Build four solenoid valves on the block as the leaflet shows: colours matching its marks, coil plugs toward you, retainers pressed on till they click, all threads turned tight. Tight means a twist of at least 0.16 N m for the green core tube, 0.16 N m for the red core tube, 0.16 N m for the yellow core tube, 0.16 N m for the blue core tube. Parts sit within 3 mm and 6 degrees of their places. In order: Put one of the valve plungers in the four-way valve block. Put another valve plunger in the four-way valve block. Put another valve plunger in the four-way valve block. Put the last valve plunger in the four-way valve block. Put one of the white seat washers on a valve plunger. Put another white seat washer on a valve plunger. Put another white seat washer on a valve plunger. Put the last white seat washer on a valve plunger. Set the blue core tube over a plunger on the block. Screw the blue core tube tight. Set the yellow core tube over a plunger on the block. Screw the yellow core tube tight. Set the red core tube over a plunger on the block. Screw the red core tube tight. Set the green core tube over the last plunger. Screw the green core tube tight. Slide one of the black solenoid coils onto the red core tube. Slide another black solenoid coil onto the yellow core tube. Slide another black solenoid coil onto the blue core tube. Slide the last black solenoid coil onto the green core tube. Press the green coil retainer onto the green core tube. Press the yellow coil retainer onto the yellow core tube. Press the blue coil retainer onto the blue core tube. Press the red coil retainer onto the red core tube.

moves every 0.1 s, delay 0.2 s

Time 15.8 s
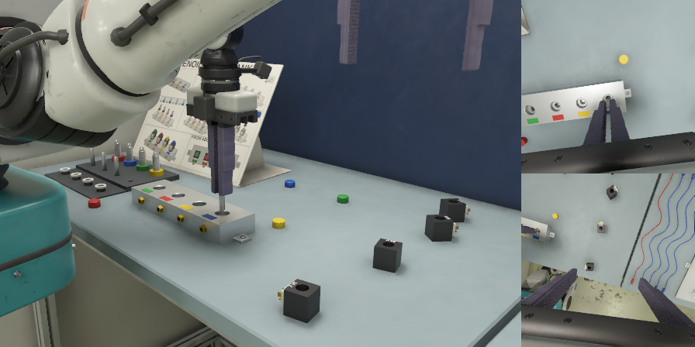C516 R539509395500600500580500440128e519476331 L482569460500600500570500429008e413482481

L500510500
L500509500
L500508500
L500505500
hold
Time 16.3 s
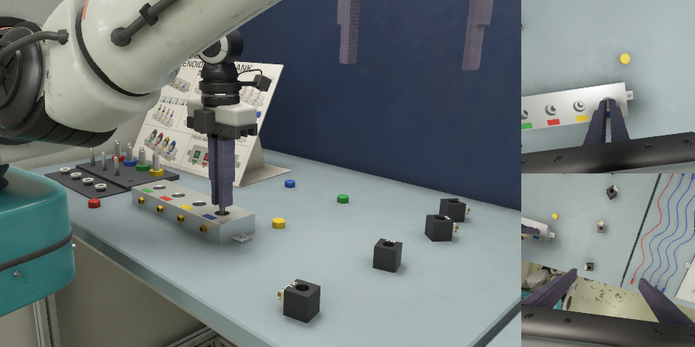C516 R539509395500600500580500440128e519476331 L482574460500600500570500429008e413485481

hold
L500500500500500500519
hold
hold
hold
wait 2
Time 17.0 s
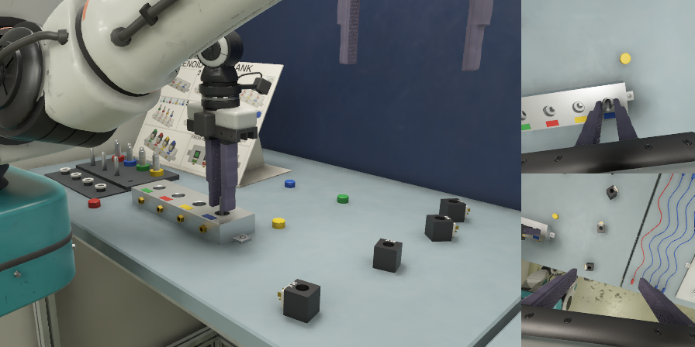C516 R539509395500600500580500440128e519476331 L482575460500600500570500429027e414485482

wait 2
L500483500
L498468502500500500503e493483498
L491470511e486482504
L482481520e479487513
L473490530e471491521
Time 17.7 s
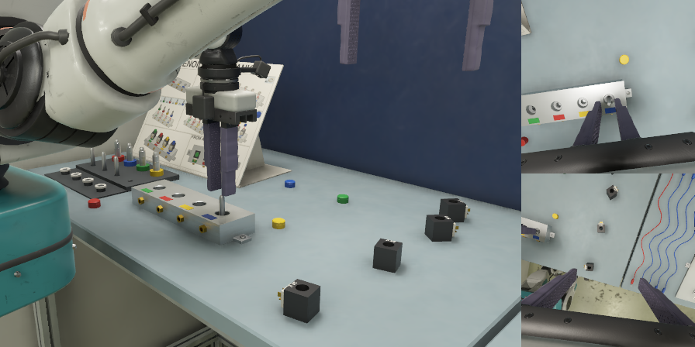C516 R539509395500600500580500440128e519476331 L480565462500600500570500429029e410480482

L468495537e466494524
L466498540e464497524
L466499540e463498521
L465500539e463500519
L465500539e463502517
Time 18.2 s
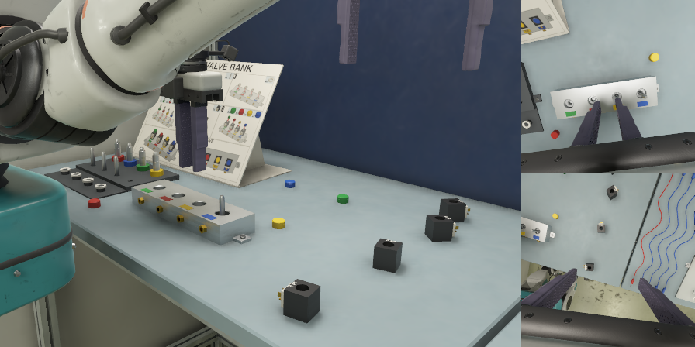C516 R539509395500600500580500440128e519476331 L463562481501600500570500429030e391477494

L465500540e464503514
L466500539e465504512
L466500539e466505510
L466501540e466506508
L465501539e468507506
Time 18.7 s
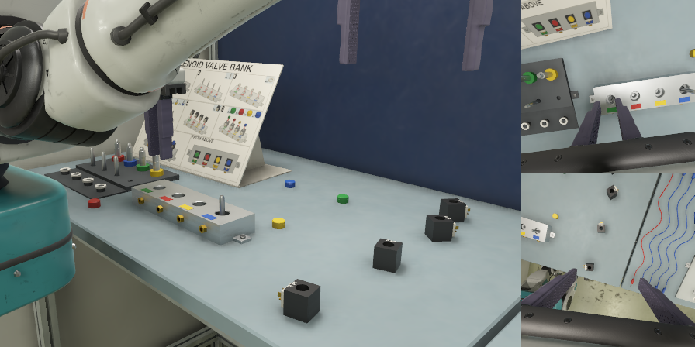C516 R539509395500600500580500440128e519476331 L444562502500600500570500429030e371479501

L465501539e469507505
L466502540e472508504
L466503540e474509503
L466504539e476508501
L468506537
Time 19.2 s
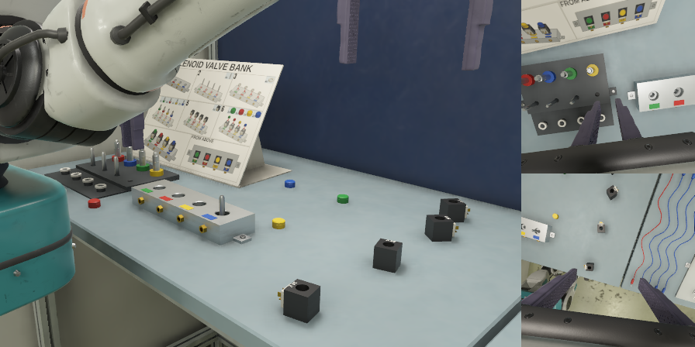C516 R539509395500600500580500440128e519476331 L425563524500600500570499429030e354483504

L476509528
L485511517
L493508508
hold
hold
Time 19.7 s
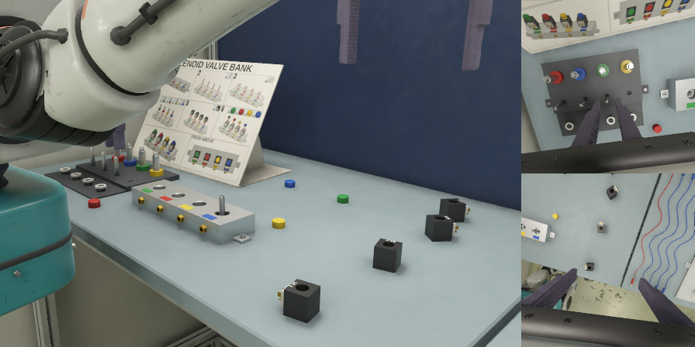C516 R539509395500600500580500440128e519476331 L414567536500600500570500429030e347488505

hold
hold
L501506500
L501513500
L500518499e499513504
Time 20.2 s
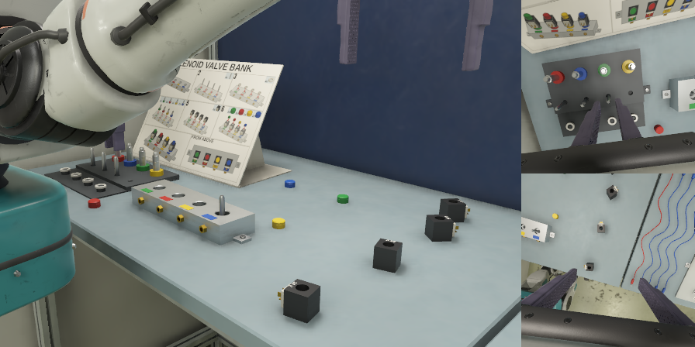C516 R539509395500600500580500440128e519476331 L414568536500600500570500429030e347488505

L500518500e499514504
L500515500
L500512500
hold
L499502500
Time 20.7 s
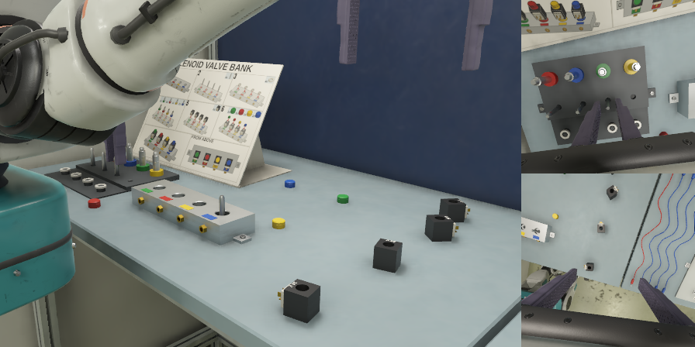C516 R539509395500600500580500440128e519476331 L414577536500600500570500429030e347493506

L500500500
L500500500500500500469
hold
hold
hold
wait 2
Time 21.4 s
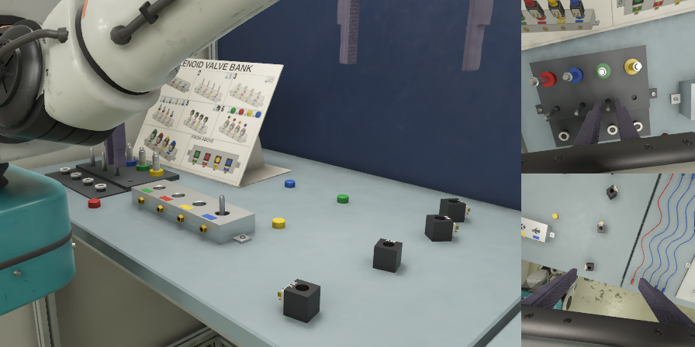C516 R539509395500600500580500440128e519476331 L414577536500600500570500429009e347493506

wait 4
L500486500
L502472498
L509472490
L517480481
L524488472e516487498
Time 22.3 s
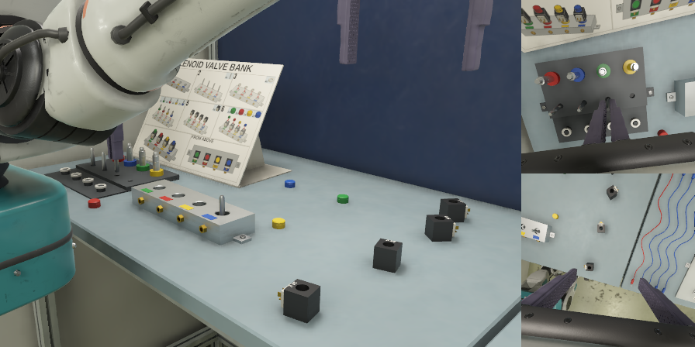C516 R539509395500600500580500440128e519476331 L415570535500600500570500429008e347490506

L530493465
L532495462
L532496462
L532497462e528491497
L532497462e530490495
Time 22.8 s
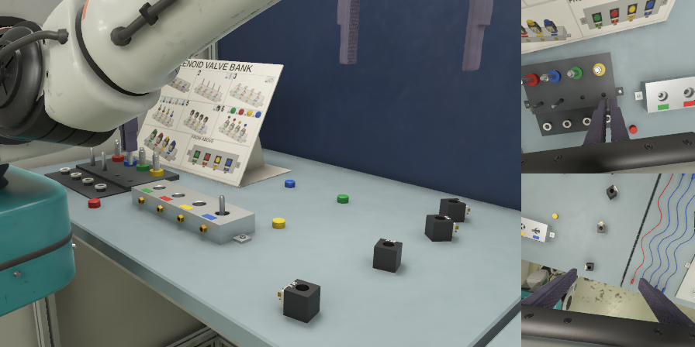C516 R539509395500600500580500440128e519476331 L429564518500600501570501429008e358485505

L533498462e531492494
L533498462e532494493
L532498463e533495492
L532499463e534496490
L533499462e535498488
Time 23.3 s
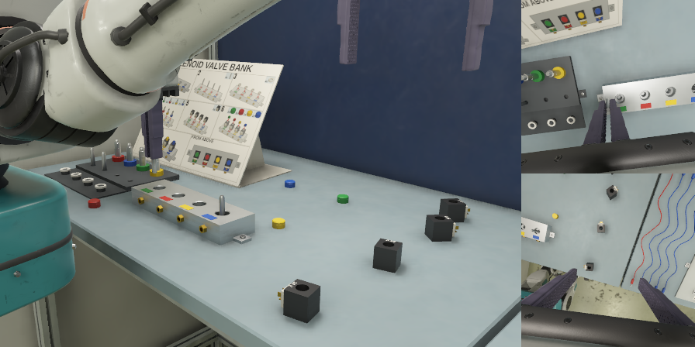C516 R539509395500600500580500440128e519476331 L447563498499600500570501429008e376481501

L533500462e535498485
L532501463e535498483
L530503465
L523508474
L514511484
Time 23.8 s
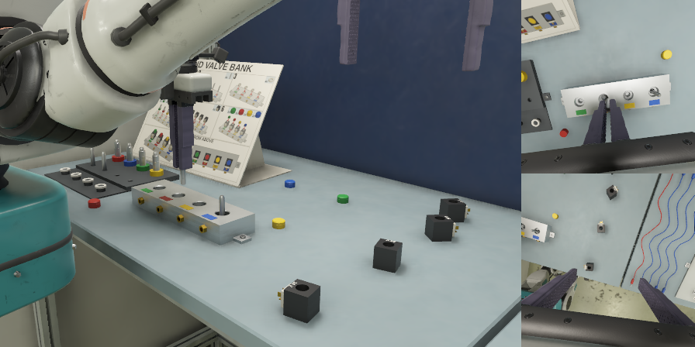C516 R539509395500600500580500440128e519476331 L465563478499600500570501429008e396480493

L506507493
hold
hold
hold
L500504500
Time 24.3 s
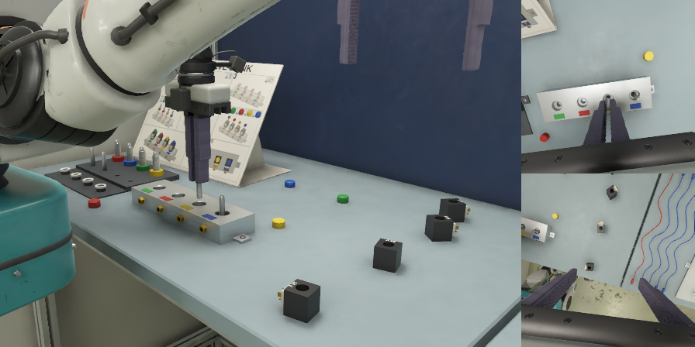C516 R539509395500600500580500440128e519476331 L471567471500600500570500429008e400482491

L499508500
L499510500
L500510500
L500510500
L500510500
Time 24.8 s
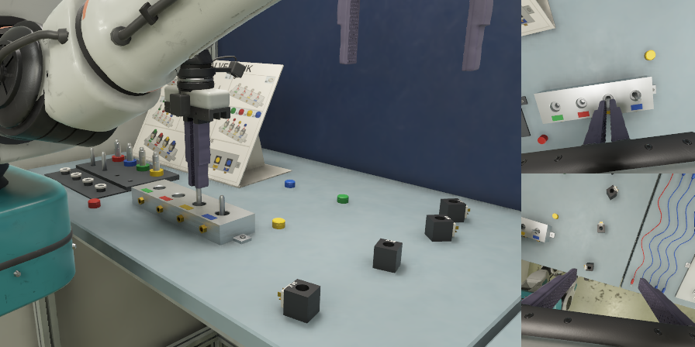C516 R539509395500600500580500440128e519476331 L470570472500600500570500429008e401484492

L500509500
L500508500
hold
L500501500
hold
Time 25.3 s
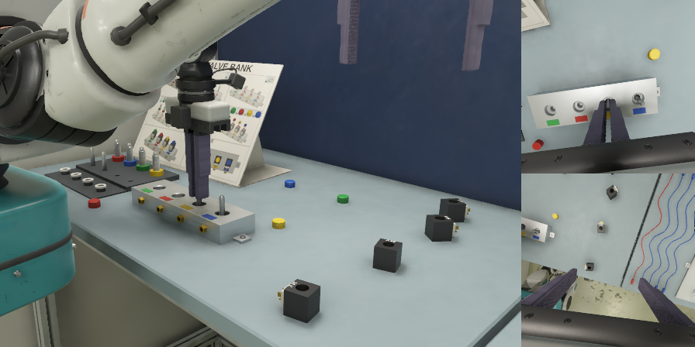C516 R539509395500600500580500440128e519476331 L470575472500600500570500429008e401486492

L500500500
L500500500500500500519
hold
hold
hold
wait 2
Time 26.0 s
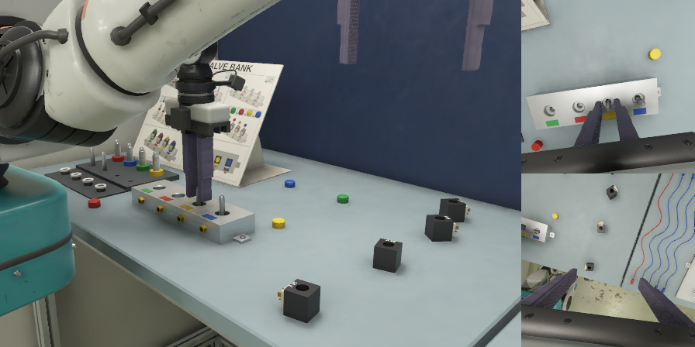C516 R539509395500600500580500440128e519476331 L470575472500600500570500429027e401486492

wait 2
L500483500e497489497
L499468501500500500503e493483497
L491469510e485485503
L482481521e477491510
L474490531e469495515
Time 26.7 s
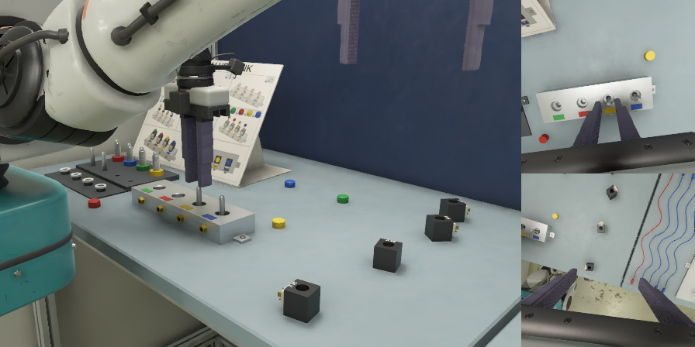C516 R539509395500600500580500440128e519476331 L469565473500600500570500429031e398481492

L468495536e464498517
L466498538e462501516
L466499539e463503514
L466500539e463504512
L466500539e464504510
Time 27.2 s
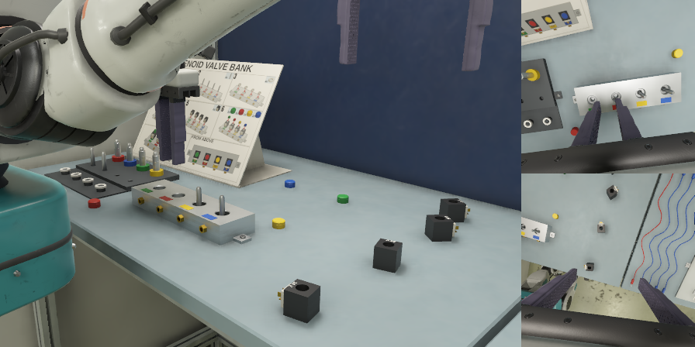C516 R539509395500600500580500440128e519476331 L452562492500600500570500429030e379480500

L466501539e466504507
L466500539
L466501539
L467501539
L466502539
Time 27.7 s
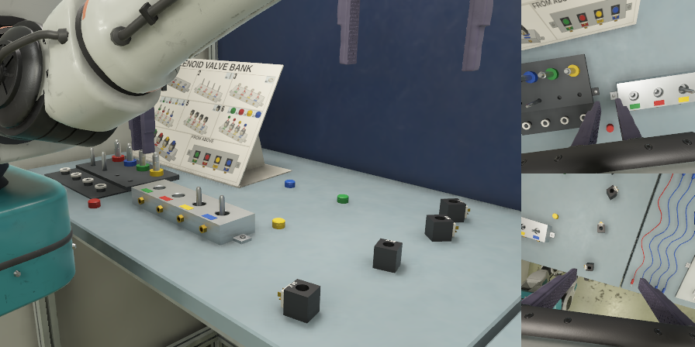C516 R539509395500600500580500440128e519476331 L433562513500600500570500429030e359484504

L466502539e475506500
L466502539e478505499
L466502539e481506499
L466504539
L469505537
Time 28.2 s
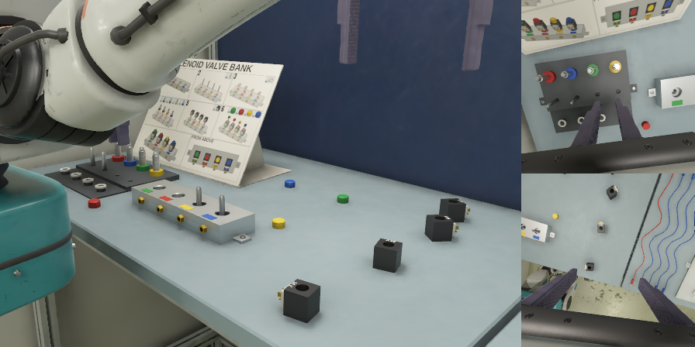C516 R539509395500600500580500440128e519476331 L414563534500600499570499429030e346488505

L476509527
L486511516
L494507508
hold
L500500500
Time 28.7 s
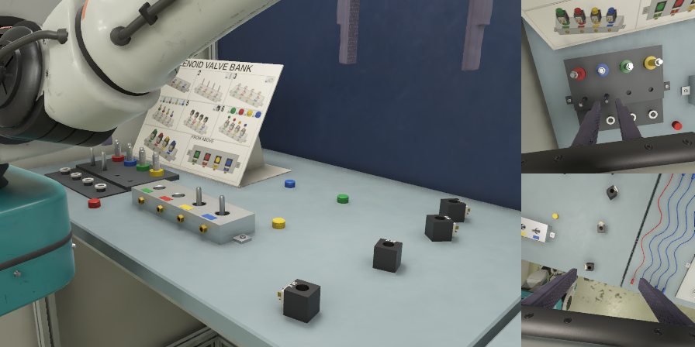C516 R539509395500600500580500440128e519476331 L403567547500600500570500429030e342492505

hold
L500501500
L501507500
L501513500
L501517500
L500518500
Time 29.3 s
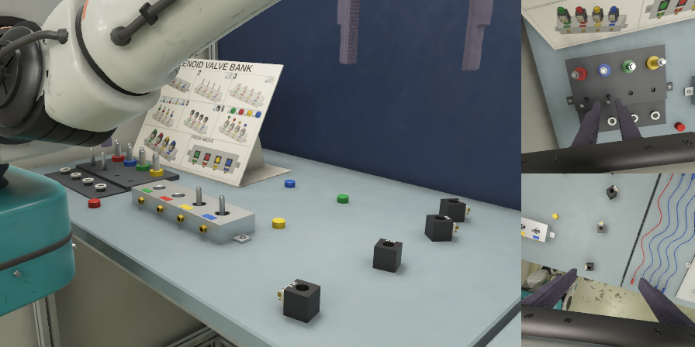C516 R539509395500600500580500440128e519476331 L403569547500600500570500429030e342493505

L500515500e501503501
L499512500e502501501
L500506500
hold
L500500500
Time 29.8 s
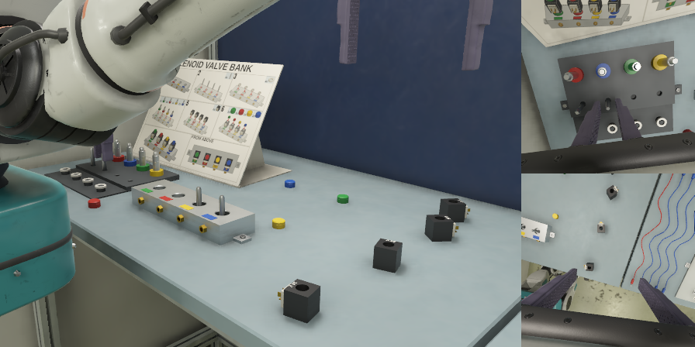C516 R539509395500600500580500440128e519476331 L403577547500600500570500429030e342495506

L500500500500500500469
hold
hold
hold
hold
hold
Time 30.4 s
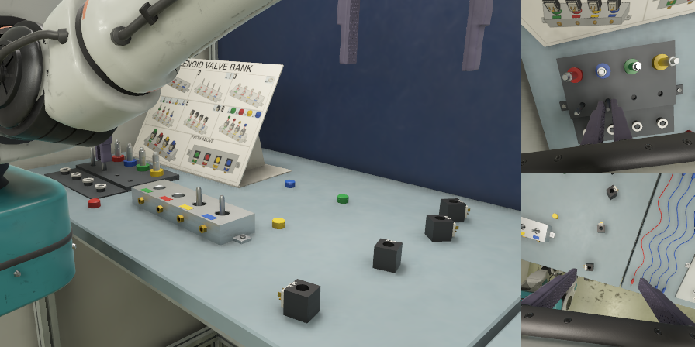C516 R539509395500600500580500440128e519476331 L403577547500600500570500429009e342495506

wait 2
L500485500
L502472498
L509472489
L519480478
L528487467e512487499
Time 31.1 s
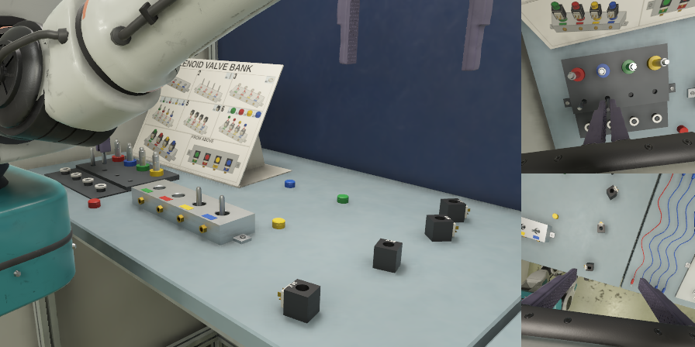C516 R539509395500600500580500440128e519476331 L405569545500600500570500429009e342492505

L534492461e516487499
L536495458e520490500
L536496457e523491500
L536497458e525492500
L536498458e528492499
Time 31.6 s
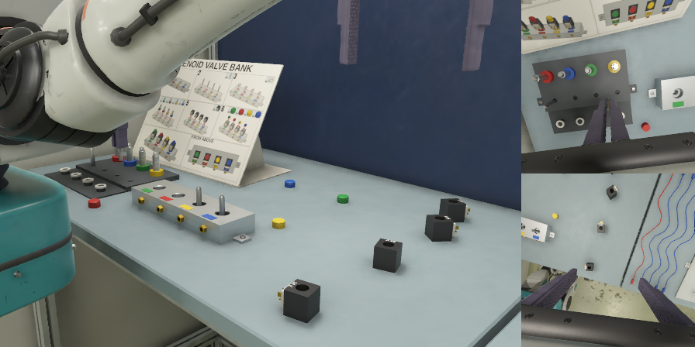C516 R539509395500600500580500440128e519476331 L423564524499600501570501429009e351486505

L536498457e531491497
L536498457e534491495
L537499458e535493494
L536500458e537494492
L536501458e538496490
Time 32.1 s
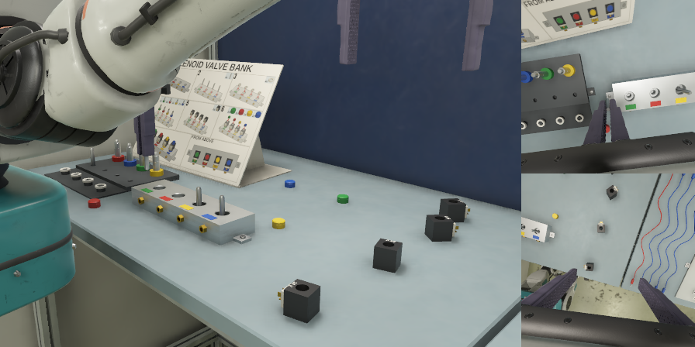C516 R539509395500600500580500440128e519476331 L443563502499600500570501429009e370482503

L535503460e537498488
L526507470
L515510482
L507507492
hold
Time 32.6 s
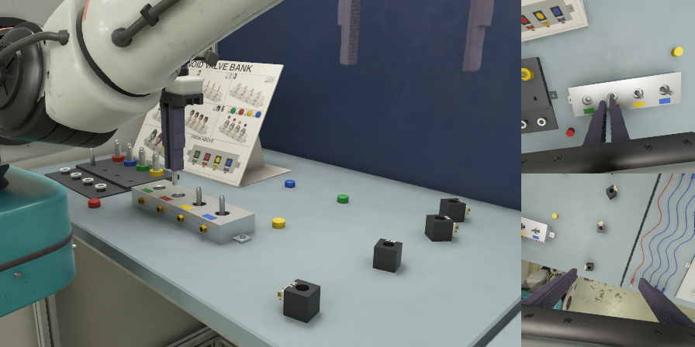C516 R539509395500600500580500440128e519476331 L458566484499600500570501429009e387481498

hold
hold
L500504501
L499508501
L499510500
L500510500
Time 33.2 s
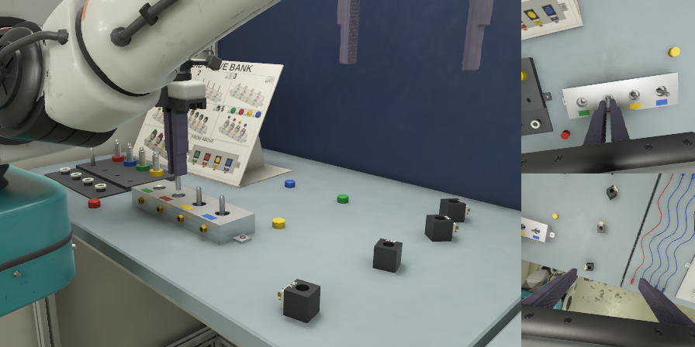C516 R539509395500600500580500440128e519476331 L459568483500600500570500429009e388482498

L500511500
L500511500
L500509500
L500507500
L500504500
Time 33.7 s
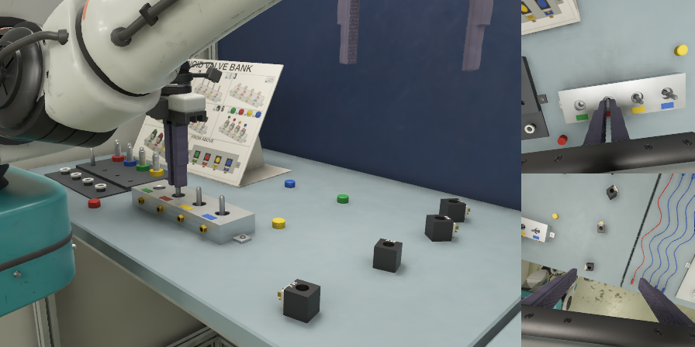C516 R539509395500600500580500440128e519476331 L459573483500600500570500429009e389485499

L500502500
hold
hold
L500500500500500500519
hold
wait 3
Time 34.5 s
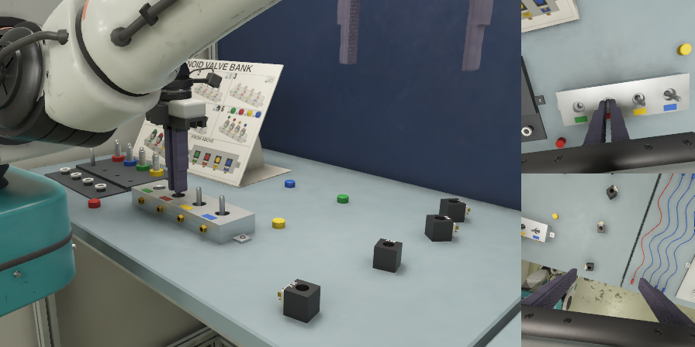C516 R539509395500600500580500440128e519476331 L459575483500600500570500429009e389486499

hold
hold
hold
L500483500e497491498
L499468502500500500503e493483496
L491470510
